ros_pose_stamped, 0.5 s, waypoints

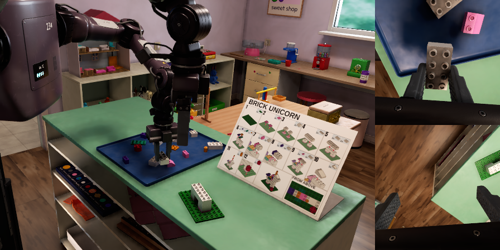R 489 -153 377, 0 0 -100, 0 100 0, 110. L 403 260 82, 0 0 -100, 90 43 0, 30. Base. Camera 509 -782 644, -2 92 -38, 100 4 5
right_pose: {position: {x: 0.4886, y: -0.1527, z: 0.3773}, orientation: {x: 0.000, y: -1.000, z: 0.001, w: 0.001}}
right_gripper: {position: 0.1100}
left_pose: {position: {x: 0.4026, y: 0.2604, z: 0.0824}, orientation: {x: -0.535, y: -0.845, z: 0.000, w: 0.001}}
left_gripper: {position: 0.0302}
base: {forward: 0.0000, left: 0.0000, turn_left: 0.000}

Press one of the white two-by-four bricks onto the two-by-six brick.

right_pose: {position: {x: 0.4887, y: -0.1534, z: 0.3773}, orientation: {x: 0.000, y: -1.000, z: 0.000, w: 0.002}}
left_pose: {position: {x: 0.4908, y: 0.1694, z: 0.0834}, orientation: {x: -0.542, y: -0.840, z: -0.001, w: -0.001}}
left_gripper: {position: 0.0000}
base: {forward: -0.0001, left: -0.0001, turn_left: 0.000}
